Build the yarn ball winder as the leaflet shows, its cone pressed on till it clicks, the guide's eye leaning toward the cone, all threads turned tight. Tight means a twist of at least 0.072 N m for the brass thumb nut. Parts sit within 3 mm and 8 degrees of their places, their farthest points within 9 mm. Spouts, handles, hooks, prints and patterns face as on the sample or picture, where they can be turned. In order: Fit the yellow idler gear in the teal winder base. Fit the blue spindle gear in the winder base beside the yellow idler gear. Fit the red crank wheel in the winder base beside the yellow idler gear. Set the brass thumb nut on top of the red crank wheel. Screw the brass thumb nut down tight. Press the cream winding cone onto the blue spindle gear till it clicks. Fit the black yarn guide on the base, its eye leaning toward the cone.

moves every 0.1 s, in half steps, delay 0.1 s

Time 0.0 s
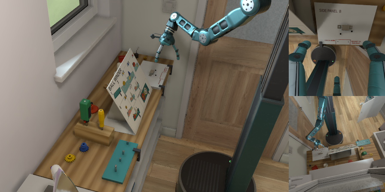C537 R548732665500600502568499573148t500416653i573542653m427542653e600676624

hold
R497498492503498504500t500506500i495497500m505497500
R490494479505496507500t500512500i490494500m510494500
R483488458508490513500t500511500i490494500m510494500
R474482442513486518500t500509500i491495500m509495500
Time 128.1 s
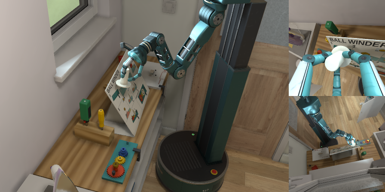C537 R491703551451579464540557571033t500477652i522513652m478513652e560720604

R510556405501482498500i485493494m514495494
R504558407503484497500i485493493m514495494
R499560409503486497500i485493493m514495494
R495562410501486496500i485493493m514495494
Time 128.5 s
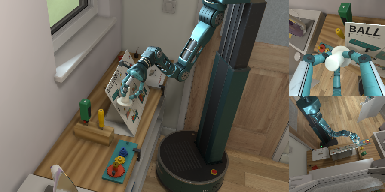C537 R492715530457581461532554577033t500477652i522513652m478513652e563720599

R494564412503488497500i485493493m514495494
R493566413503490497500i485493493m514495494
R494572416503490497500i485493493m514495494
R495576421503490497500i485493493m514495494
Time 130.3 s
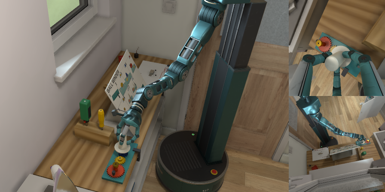C537 R492754495468587462525547585033t500477652i522513652m478513652e559708581

Ri485493494m514495494
R502504501503500499500i485493494m514495494
R504510500505498498500i485493494m515495494
R505512498506498496500i485493493m515495494
R503514497i485493493m515495494
R501516498i485493493m515496494
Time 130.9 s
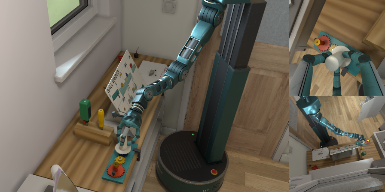C537 R492755495470588463524544586033t500477652i522513652m478513652e558707580

R500516500i485493494m515496494
R499514502i485493494m515496494
R501514503i485493494m515496494
R501516503i485493493m515496494
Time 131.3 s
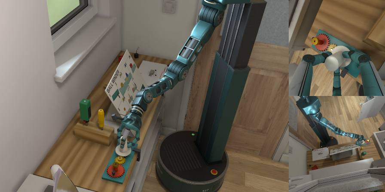C537 R493759495471589464525543587033t500477652i522513652m478513652e558707579

R503522503i485493493m515496494
R503524503i485493493m514496494
Ri485493493m514496494
R501520503i485493494m514496495
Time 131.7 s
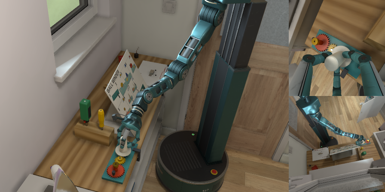C537 R493759495470588463525544586033t500477652i522513652m478513651e558706579

R501514503i485493494m514496495
R501510503i485493494m514496495
R502506501i485493494m514496495
R502504501i485494494m515496495
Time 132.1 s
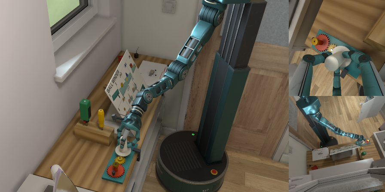C537 R492759495470588464525544586033t500477652i522513652m478513651e558706579

Ri485493494m515496495
Ri485493493m515496494
Ri485493493m515496494
Ri485493493m515496494
Rt500514494i479490490m521492490
R501508503t500517492i475488487m524490488
R501510503i475488487m525490487
R503514503i475488486m525490487
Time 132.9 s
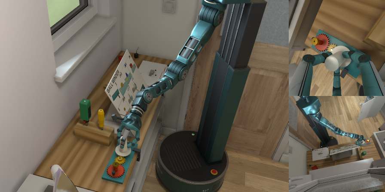C537 R493759495470588464525544586032t500477652i522513652m478513651e558707579

R503518503i475488486m525490487
R503520503i475488486m525490487
R504524506i475488487m525490487
R504528506i475488487m525490487
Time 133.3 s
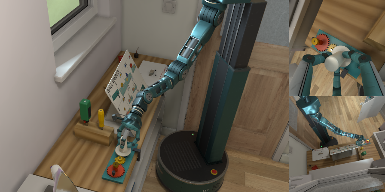C537 R493759495470588463525544586032t500477652i522513652m478512651e558706579

R504532506i475488487m525491487
R504534506t500518491m522487488
R504536506
hold
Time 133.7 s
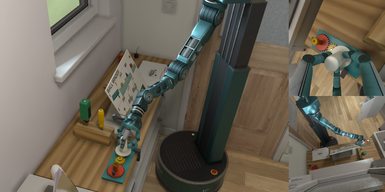C537 R493760495470588463525545586032t500477652i522513652m479512651e558706579

R504530506
R503520503
R501514503
R502508501
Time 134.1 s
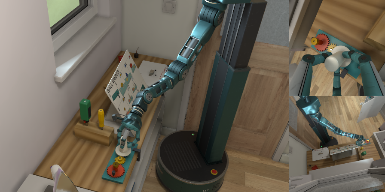C537 R493760495470588464525544586032t500477651i522513652m478512651e558706579

R502504501
hold
hold
Rt500513494i482490491m518490491
R500504500t500505499i494496498m506496498
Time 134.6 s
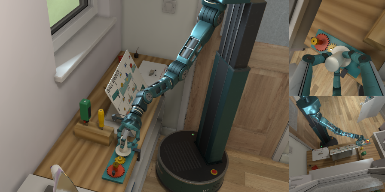C537 R493759495471589464525543587032t500477651i522512652m478513651e558707579

R500502500t500499500i501500500m499500500
R502498501t500499500m499501500
R502484501t500498500i501501500m498501500
R500466500i501501500m498501500
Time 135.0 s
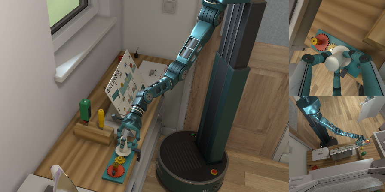C537 R493759495471589464525543587036t500475652i524514652m477513652e558707580

R500450500t500493500i505503500m495503500
R499440502t500491500i506504500m494504500
R500436500
R499436502500498500500m497502500
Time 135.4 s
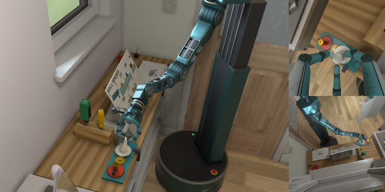C537 R493748495471589464525543587048t500468652i528516652m472516652e558708580

R503430519502492507500t500498500m499501500
R506422539503486514500m499500501
R513422559505480519500
R519422572506476522500
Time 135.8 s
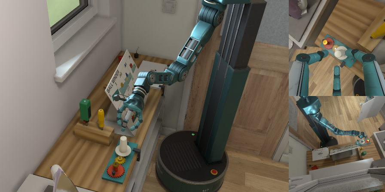C537 R494732500467587463515543589053t500465652i530517652m470518652e559709582

R522424575506474522500
R522426575506474522500
R520426575510474519500
R518426574513474516500
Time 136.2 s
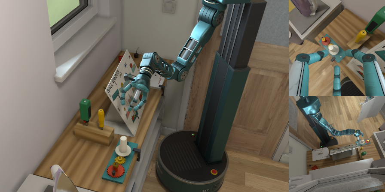C537 R498715517460582460491540591054t500465652i530517652m469518653e560714590

R518426569514476514500
R517432565515478512500
R514448551512484509500
R508466533509490506500
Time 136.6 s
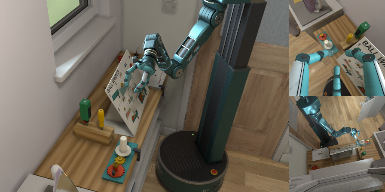C537 R502702530458582461474531592054t500465652i530517652m469518653e554712593

R505484515506494502500
R501494503
hold
hold
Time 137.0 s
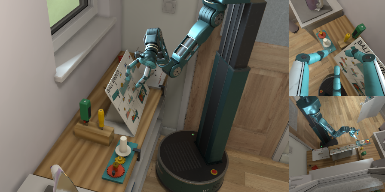C537 R503697534457582462468526591054t500465652i530517652m469518653e551710593

B500500499
B500500496
B500500489
B500500480
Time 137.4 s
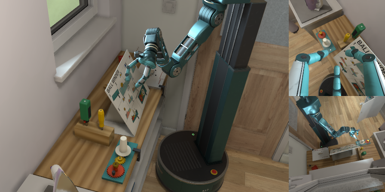C537 R502697535457582462469526591054t500465652i530517652m469518653e551710593

R499500502 B500500472
R499500504 B500500464
B500500457
B500500450
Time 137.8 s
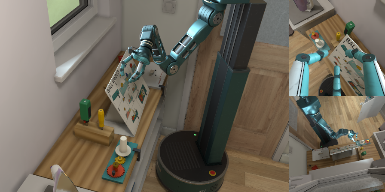C537 R494697546454582466478526594054t500465652i530517652m469518653e548710598

R499500502 B500500445
B500500439
B500500433
B500500428
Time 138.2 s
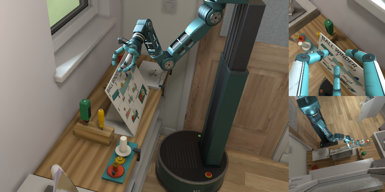C537 R481697569449582475494526596054t500465652i530517652m469518653e544710610

R500500502 B500500425
B500500421
B500500419
B500500417
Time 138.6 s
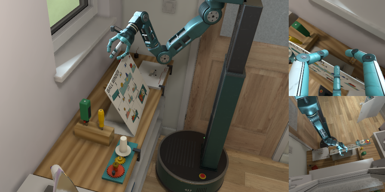C537 R471697602444582487516526595054t500465652i530517652m469518653e541710627

B500500417
B500500416
B500500416
B500500418
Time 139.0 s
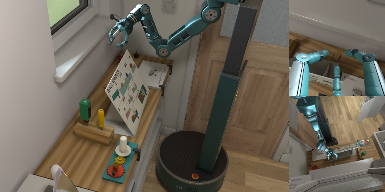C537 R469697639443582501539526588054t500465652i530517652m469518653e543710646

B500500420
B500500424
B500500427
B500500432
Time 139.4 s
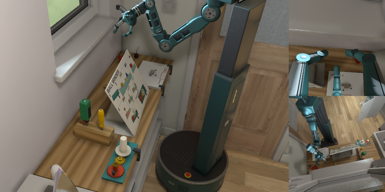C537 R475697674445582515559526576054t500465652i530517652m469518653e549710664

B500500437
B500500443
B500500449
R499500499 B500500455
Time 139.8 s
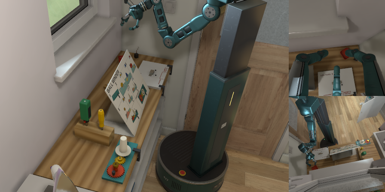C537 R486697700448582524572526564054t500465652i530517652m469518653e557710676

B500500463
B500500471
R498500499 B500500479
B500500486
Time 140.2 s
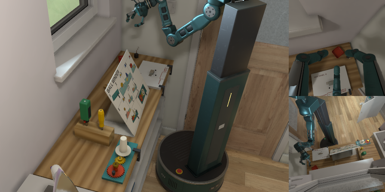C537 R494697713451582530578526556054t500465652i530517652m469518653e563710683

R500500497
hold
R498500499
hold
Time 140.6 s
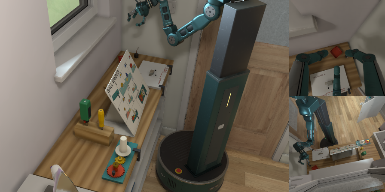C537 R495697715452582531579526555054t500465652i530517652m469518653e564710684

hold
hold
R504518508502496497500
R507542518506490492500
R513568530510486487500
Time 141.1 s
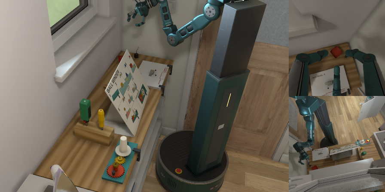C537 R495699715452582531579525556054t500465652i530517652m469518653e564711684

R515586536512482484500
R517598540512478481500
R516598542510478480500
R513592542508478476500
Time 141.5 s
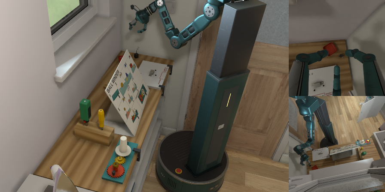C537 R498716723458585531573511567054t500465652i530517652m469518653e570714683

R509586542508476473500
R503570540506474472500
R499554534503474472500
R498540529502474471500
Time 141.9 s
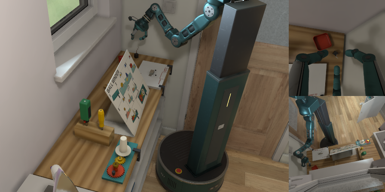C537 R501735732469590529560495580054t500465652i530517652m469518653e570712686

R500534523502476471500
R502530517501476473500
R505530514498478476500
R503530510498484483500
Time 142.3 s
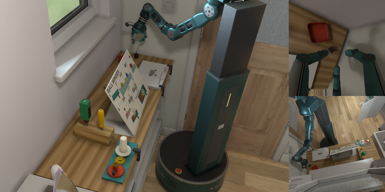C537 R501743737483595526541483589054t500465652i530517652m469518653e563703693

R504530505499492492500
R502520501501498496500
hold
R500500500500500500500
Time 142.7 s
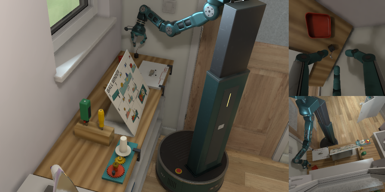C537 R502749738490597524533481593054t500465652i530517652m469518653e560699695

hold
hold
hold
hold
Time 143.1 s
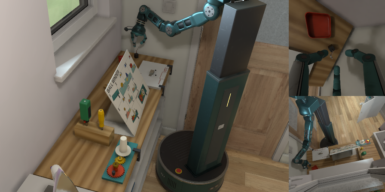C537 R502749738490597524533481593054t500465652i530517652m469518653e560699695

R501514498t500504500i496498500m505497500
R504530498
R506546499i496498500
R506554499t500504501i497498501m503498500
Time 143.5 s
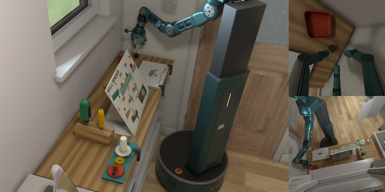C537 R502754738490597524533481593046t500468652i527516652m473515653e560700694

R504558498t500502500i497498499m504498499
R503556500t500501500i499499500m501499500
R500552500t500501500
R500548500
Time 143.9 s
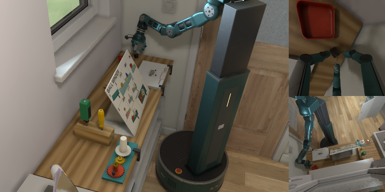C537 R503766738490597523533481593040t500471652i524514652m476514652e561701694

R500538500
R500526500
R500512500
hold
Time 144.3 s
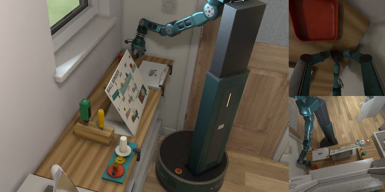C537 R503773738490597524533481593040t500471652i525514652m476514652e560699695

hold
Rt500503500i498499500m502499500
Rt500505500i496498500m504498500
Rt500505500m504497500
Rt500505500i496498500m504497500
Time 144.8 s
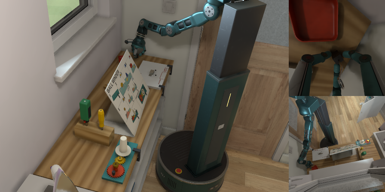C537 R503773738490597524533481593036t500474652i523514652m477513653e560699695

Rt500505500i496498500m504497500
Rt500505500i496498500m504497500
Rt500500499i496498500m501500500
Rt500503498i496498498m505497497
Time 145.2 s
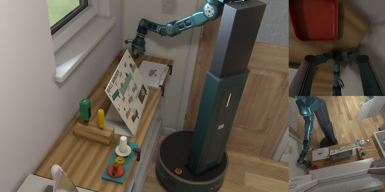C537 R503773738490597524533481593027t500479653i520511653m481511653e560699695

Rt500507497i491495496m510494495
Rt500508497
Ri493496496m509495496
hold
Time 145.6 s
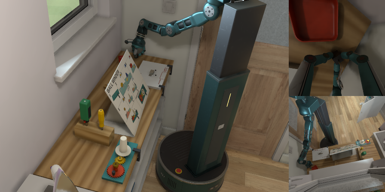C537 R503773738490597524533481593025t500479652i518511652m482511652e560699695

hold
R498482496i494496497
R498466486499500504500
R500466460499500512500
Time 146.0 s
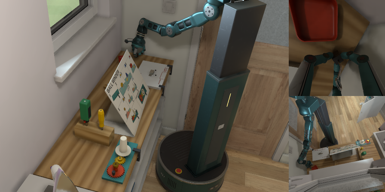C537 R503771737489597524533481592025t500479652i518510651m482511652e560700694

R504476435498498516500
R508482416500496517500t500508497i492495497m510493495
R514484402500496520500t500509496i491494496m512492494
R517484395500496520500t500510496i490494496m512492494
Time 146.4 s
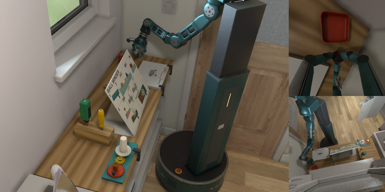C537 R504765723477595523533485593025t500480652i518510651m482511652e569714683

R519484392498496519500m512492494
R518484393497498518500m512492494
R515484394496498515500m512492494
R512484394496498515500
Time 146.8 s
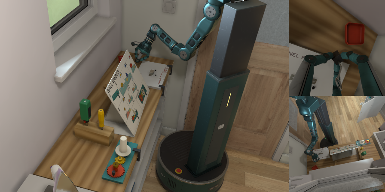C537 R507762702465591522533490594025t500480652i518510652m482511652e582726667

R512486394495500514500t500508497i493495497m510493495
R512488398494502511500t500509496i491495496m511492494
R511490403494500508500t500508497i492495497m510492495
R510492417495500506500t500507497i494496497m508493496
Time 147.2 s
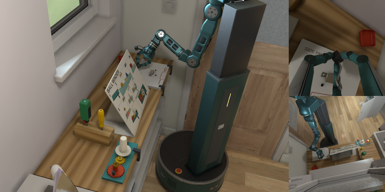C537 R509759677456588519534497594025t500480652i518510652m482511652e594730655

R506494442t500508497i493496497m509493496
R504496465496498502500t500507497i494496497m508493496
Rm508493496
Rm508493496
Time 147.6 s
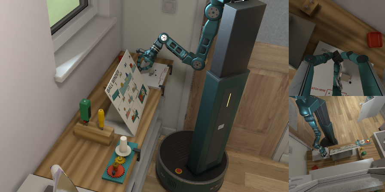C537 R511757665454587516534500594025t500480652i518510652m482511652e600731650

R499500502500500500500m508493496
R500500500m508493496
Rm508493496
Rm508493496
Rm508493496 B500500499
Ri494496498m508493496 B500500493
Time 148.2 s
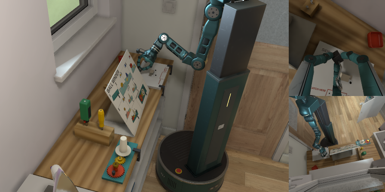C537 R511757666454587516533500594025t500480652i518510652m482511652e600732650

Ri494496498m508493496 B500500482
Ri495496497m508493495 B500500469
R500500503m508493496 B500500457
Rm508492496 B500500446
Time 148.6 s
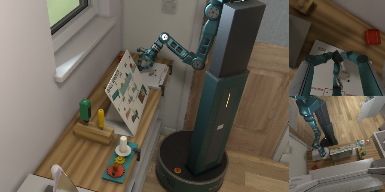C537 R513757671455587519538500593025t500480652i518510652m482511652e601732651

Rm508493496 B500500437
R502500501m508492496 B500500431
Ri495497498m508492496 B500500427
Rm508492496 B500500424
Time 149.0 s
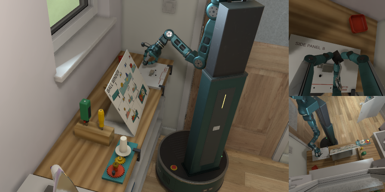C537 R522757689459587526554500584025t500480652i518510651m482511652e605732654

R500500500500502500500m508492496 B500500423
Rm508492496 B500500425
Rm508492496 B500500430
Rm508492496 B500500436
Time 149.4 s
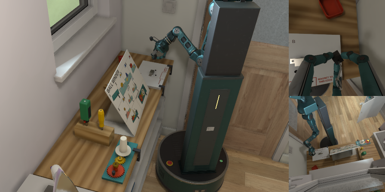C537 R538758710466587535572500569025t500480652i518511652m482511652e611732656

Rm508492496 B500500444
Rm508492496 B500500454
Rm508492496 B500500465
Rm508492495 B500500478
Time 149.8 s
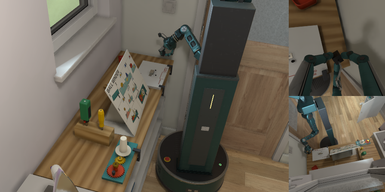C537 R553758722473587540583500556025t500480652i518511652m482511652e615732656

R498498498m508492495 B500500491
R498498498500498500500m508492495 B497500499
Rm508492496 B491500501
Rm508492496 B484500501
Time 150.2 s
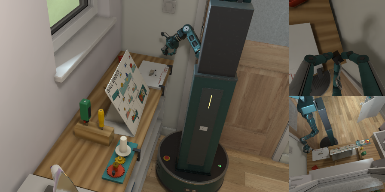C537 R556757724474587541585500553025t500480652i518511652m482511652e616732656

Rm508492496 B477500500
Rm508492496 B471500500
Rt500508497m508492496 B464500500
Ri496497499m508492496 B458500501
